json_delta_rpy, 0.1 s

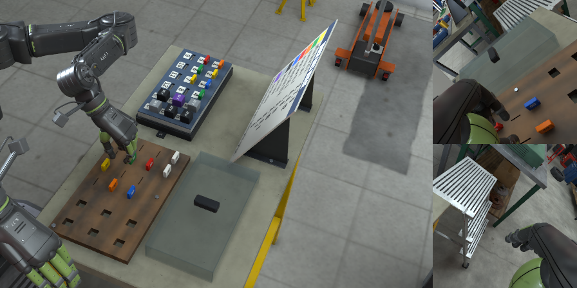R 597 -273 282, 0 0 -100, 100 0 0, 96, tips 15 -12 123, 21 106 124, 4 106 125, -13 107 122, -28 104 102. L 468 132 85, 0 0 -100, -100 -8 0, 11, tips 15 -28 125, 15 -65 125, 6 -43 74, -10 -40 66, -21 -39 59. Camera 1019 -614 1138, -26 63 -73, 89 45 7

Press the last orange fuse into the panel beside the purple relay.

{"right": {"position": {"x": 0.1, "y": -0.4, "z": -0.1}}, "left": {"position": {"x": -0.1, "y": -10.1, "z": -9.2}, "rotation": {"roll": 0.2, "pitch": 0.1, "yaw": -0.2}}}
